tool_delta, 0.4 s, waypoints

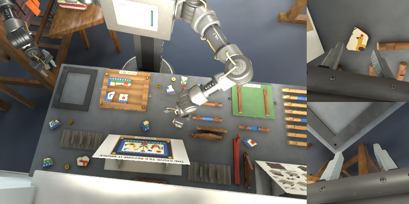R -592 1057 595, 0 100 0, -53 0 -85, 64. L 155 1113 312, 0 100 0, 39 0 92, 60. Base. Camera 1179, 1 94 35, 100 -1 0

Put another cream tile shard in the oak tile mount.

R500500500500500500500 L500499546500500501500 B500500500
